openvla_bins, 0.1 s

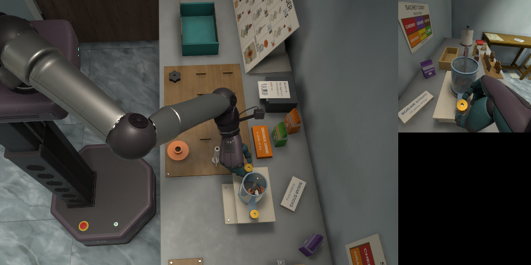R 152 110 1077, 47 49 73, -23 87 -43, 20, tips 15 22 124, 15 71 126, 6 43 74, -10 40 66, -21 39 60. Base. Camera 1163, 1 -44 -90

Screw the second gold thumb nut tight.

128 128 128 128 128 128 35 128 128 128 128 128 128 128 128 128 128 128 128 128 128 128 128 128 128
